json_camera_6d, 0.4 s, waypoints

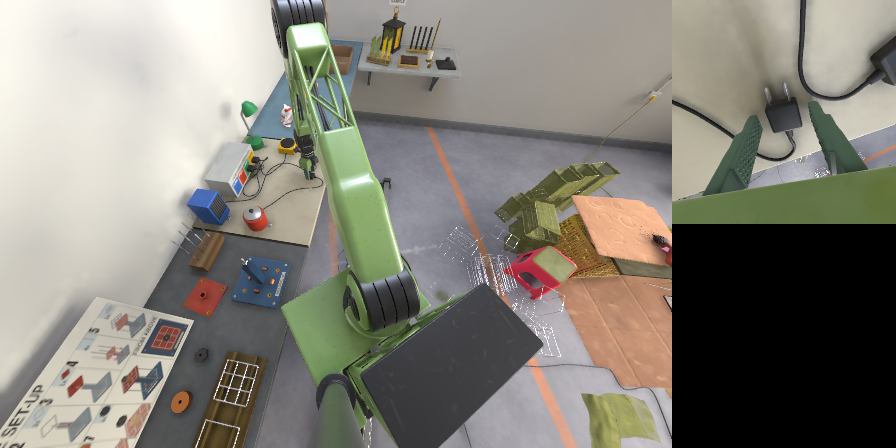R -139 -270 1221, 1 52 85, 37 -79 48, 56. Base. Camera 922, 0 -52 -85
{"arm": {"position": [-0.139, -0.270, 1.221], "rotation": [-0.928, -0.316, 0.199, 0.373, -0.793, 0.482], "gripper": 0.056}, "base": [0.000, 0.000, 0.000]}

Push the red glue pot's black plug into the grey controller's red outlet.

{"arm": {"position": [-0.135, -0.261, 1.232], "rotation": [-0.928, -0.316, 0.198, 0.373, -0.793, 0.481], "gripper": 0.056}, "base": [0.000, 0.000, 0.000]}
